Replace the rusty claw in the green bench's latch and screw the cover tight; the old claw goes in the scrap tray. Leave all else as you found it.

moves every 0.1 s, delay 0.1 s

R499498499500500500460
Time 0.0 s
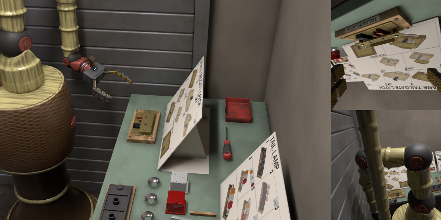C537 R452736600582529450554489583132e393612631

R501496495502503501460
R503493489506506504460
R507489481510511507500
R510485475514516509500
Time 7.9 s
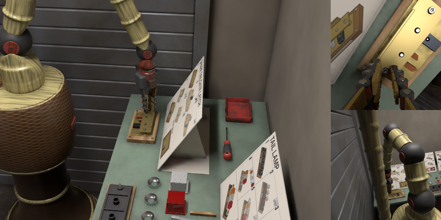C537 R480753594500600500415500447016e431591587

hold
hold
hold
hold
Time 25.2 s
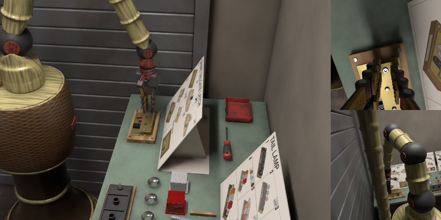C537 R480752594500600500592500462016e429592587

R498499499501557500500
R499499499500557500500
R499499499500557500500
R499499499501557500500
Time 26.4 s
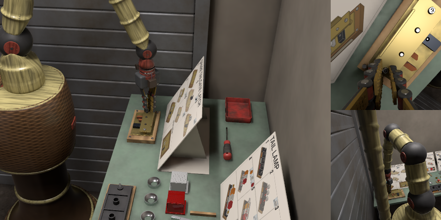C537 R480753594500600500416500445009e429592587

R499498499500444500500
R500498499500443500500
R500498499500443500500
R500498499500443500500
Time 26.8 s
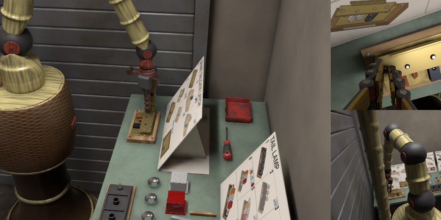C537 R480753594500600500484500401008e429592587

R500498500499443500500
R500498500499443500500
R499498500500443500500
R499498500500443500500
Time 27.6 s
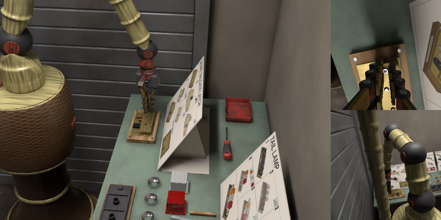C537 R480753594500600500599500485008e429592587

R499498500500443499500
R499498500500443500508
R499498500499443500500
R499498500500447500500
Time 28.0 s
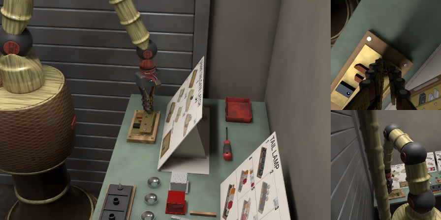C537 R480753594500600500571500571008e429592587

R499498500500466500500
R499497499500491500500
R499497499500521499500
R499498498501545499500
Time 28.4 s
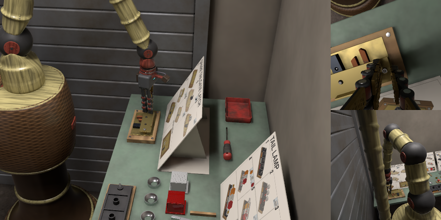C537 R480753594500600500538500592016e429592587

R498499498501555500500
R499498499501557500500
R500498499500557500500
R499499499500557500500
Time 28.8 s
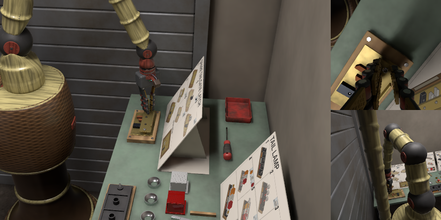C537 R480752594501600500590499543016e428592587

R499499499500557500500
R499498499501557500500
R499498498501557500500
R499499498501557500500
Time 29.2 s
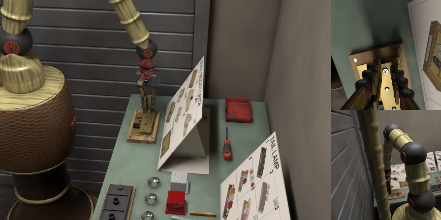C537 R480752594501600500588500453016e428592587

R498499499500557500500
R498499499500557500500
R498499499501557500500
R499499499501557500500
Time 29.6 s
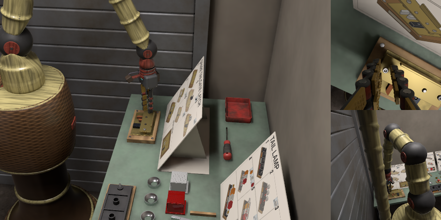C537 R480753594500600500524500403016e428592587

R499499499500557500500
R499499500500557500491
R498499500501557500500
R498498500501553500500
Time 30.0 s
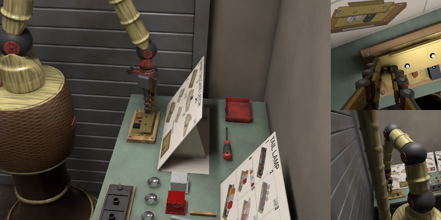C537 R480753594500600500452500412016e429592587

R499498499500534500500
R499498499500509500500
R499499499500479500500
R499499499500455500500
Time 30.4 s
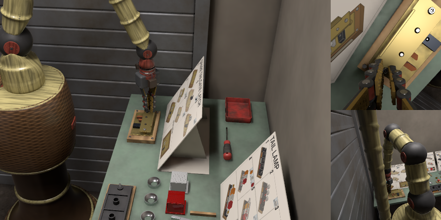C537 R480753594500600500416500445009e429592587

R499498499500445500500
R499498499500443500500
R499498499500443500500
R499498500500443500500
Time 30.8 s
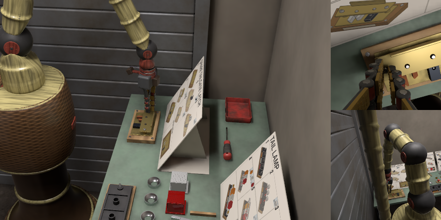C537 R480753594500600500484500401008e429592587

R499498500500443500500
R499498500500443500500
R499498500500443500500
R499498500499443499500
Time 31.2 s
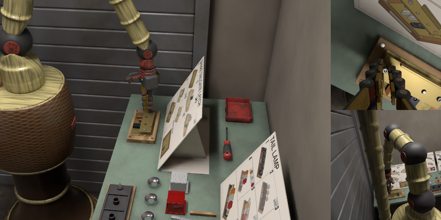C537 R480753594500600500563500422008e429592587

R499498500500443499500
R499498500500443500500
R499498500500443500500
R499498500499443500500
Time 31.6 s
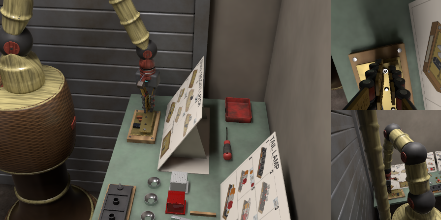C537 R480753594500600500599500484008e428592587

R499498500499443500500
R499498500500443500508
R499498500500443500500
R499498500500447500500
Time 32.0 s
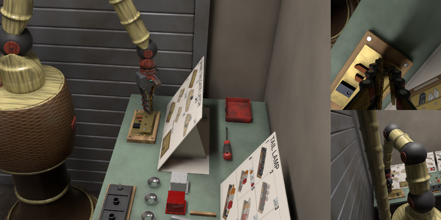C537 R480753594500600500578500563008e428592587

R499498500500466500500
R499497500500487500500
hold
hold
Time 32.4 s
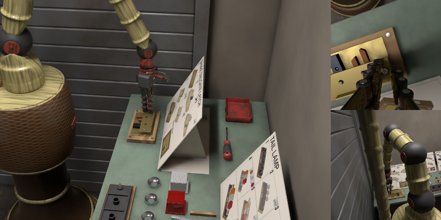C537 R480752594500600500537500593016e428592587

hold
hold
Re511496500
Re511496500
hold
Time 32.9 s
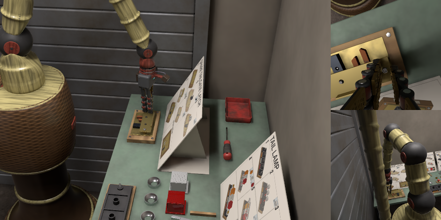C537 R480752594500600500537500593016e429591587

hold
hold
hold
R499499498501523500500
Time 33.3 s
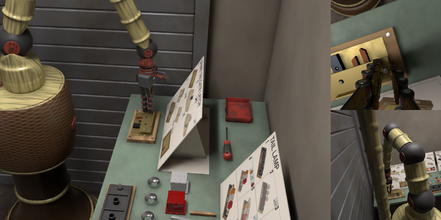C537 R480752594500600500537500593016e430591587

R499499498501546500500
R499499498500556500500
R500498499500557500500
R500498499500557499500
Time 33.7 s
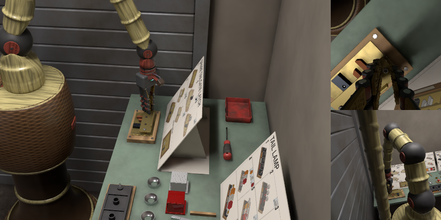C537 R480752594500600500579500561016e430591587

R499498499500557499500
R499498499501557500500
R499499499501557500500
R499499498500557500500
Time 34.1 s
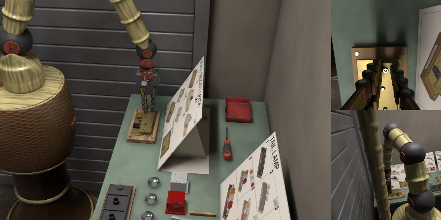C537 R480752594500600500596500472016e430591587

R499499498500557500500
R499498499501557500500
R498499499501557500500
R498499499500557500500
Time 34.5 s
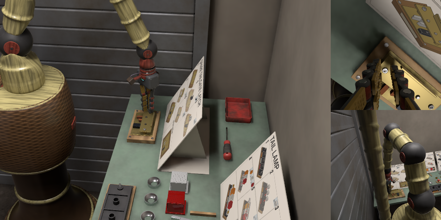C537 R480752594500600500543500410016e430591587

R499499499500557500500
R499499500501557500500
R498499499501557500491
R498498499500557500500
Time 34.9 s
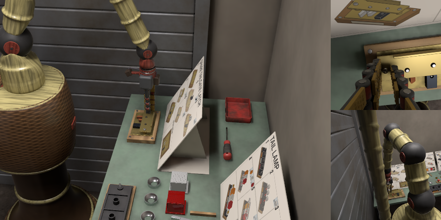C537 R480753594500600500472500404016e430591587

R499498499500553500500
R499499500500534499500
R499499500500509499500
R499499499500479500500
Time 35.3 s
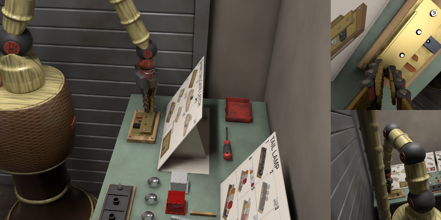C537 R480753594501600500416500446008e430591587

R499499499500455500500
R499499499500444500500
R499499499500443500500
R499499499499443500500
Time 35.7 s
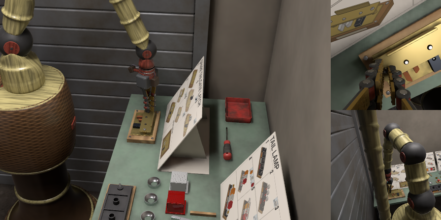C537 R480753594501600500455500411008e430591587

R500498499499443500500
R500498499499443500500
R499498499500443500500
R499498499500443500500
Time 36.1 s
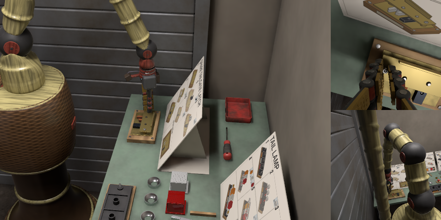C537 R480753594501600500546500411008e430591587

R499498500499443500500
R499498500499443500500
R499498500500443500500
R499498500500443500500
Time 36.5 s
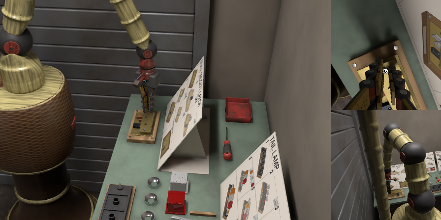C537 R480753594500600500593500464008e430591587

R499498500500443500500
R499498500499443500500
R499498500500443500508
R499498499500443500500
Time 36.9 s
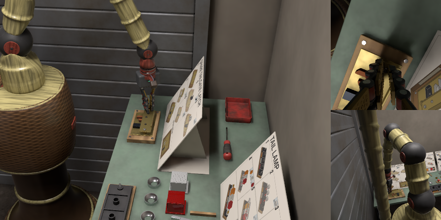C537 R480753594500600500589500546008e430591587

R498498499500447499500
R499498499500466499500
R499498499500491500500
R500497499500521500500
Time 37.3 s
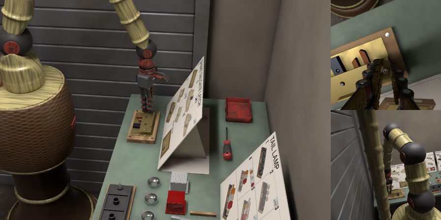C537 R480752594501600500538500592016e429591587

R499498499500545500500
R499498499501555500500
R499499499501557500500
R499498499500557500500
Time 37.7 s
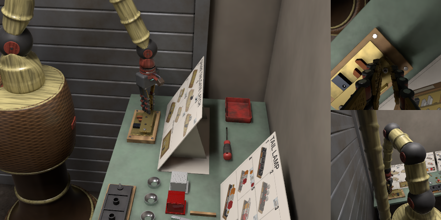C537 R480752594500600500585500553016e429591587

R499499499500557500500
R499498499500557500500
R499498498501557500500
R499498498501557500500
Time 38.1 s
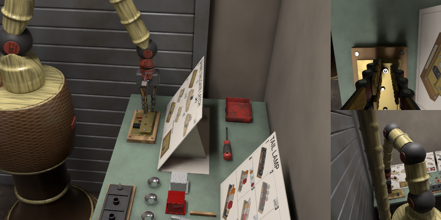C537 R480752594500600500598500482016e429591587

R499499499500557500500
R499499499500557500500
R499499499500557500500
R498499499500557500500
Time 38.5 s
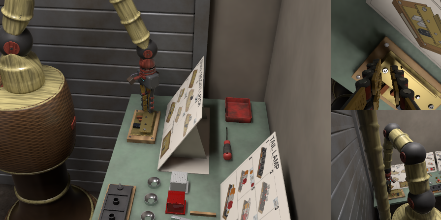C537 R480752594500600500553500415016e429591587

R498499499501557500500
R498499499501557499500
R499499499500557500491
R499498500500557500500
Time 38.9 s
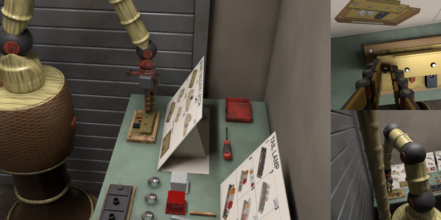C537 R480753593500600500472500404016e429591587

R499498500501553500500
R498498500501534500500
R499498499500509500500
R500498499500479500500
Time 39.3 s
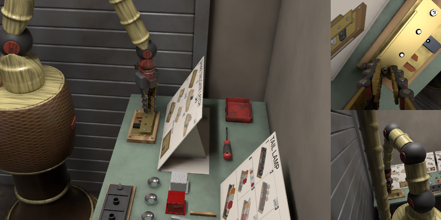C537 R480753594500600500416500445013e429591587

R499499499500455500500
R499499499500445499500
R499499499500443499500
R500499499499443500500
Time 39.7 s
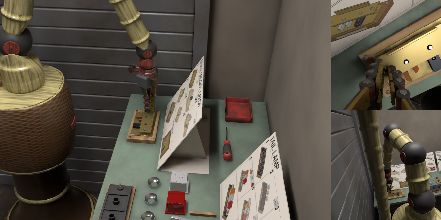C537 R480753594500600500455500411008e429591587

R500499499499443500500
R499499500499443500500
R499499500500443500500
R499499500500443500500
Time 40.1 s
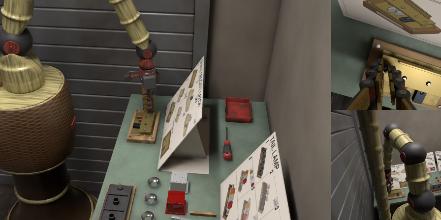C537 R480753594501600500545500411007e429591587

R499499500500443500500
R499498500499443500500
R499498500499443500500
R499498500500443500500
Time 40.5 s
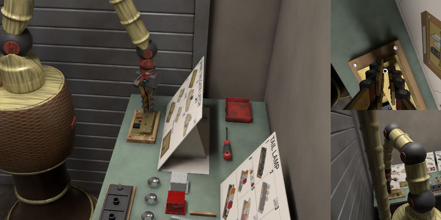C537 R480752594500600500593500464007e429592587

R499498500500443500500
R498498500500443500500
R498498500500443500508
R498498500500443500500
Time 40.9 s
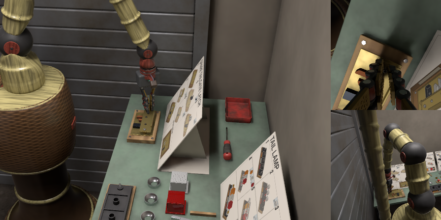C537 R480752594500600500589500545007e429592587

R498498499500446500500
R498498499500466499500
R498498499500487499500
R499498499500498500500
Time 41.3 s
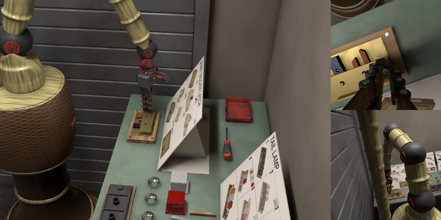C537 R480752594500600500538500592012e429591587

hold
hold
hold
hold
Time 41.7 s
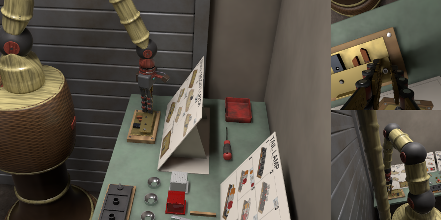C537 R480752594500600500537500593016e429591587

hold
hold
R500499499500523500500
R500499499500547500500
R500499499500556500500
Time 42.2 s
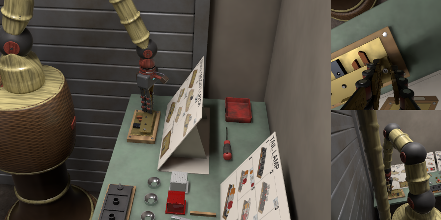C537 R480752594500600500557500583016e429591587

R499498499500557499500
R499498499501557499500
R499498499501557500500
R499499498501557500500
